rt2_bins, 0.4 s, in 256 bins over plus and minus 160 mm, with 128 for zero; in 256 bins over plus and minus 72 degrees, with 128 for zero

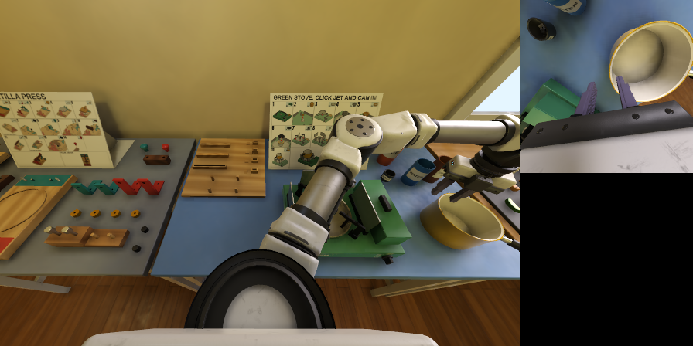R 533 -556 127, 0 0 -100, -53 -85 0, 36. Base. Head 0 50. Camera 247 0 567, 64 0 -77, 0 -100 0

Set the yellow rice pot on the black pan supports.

0 120 126 91 128 128 130 171 128 128 128 128 128
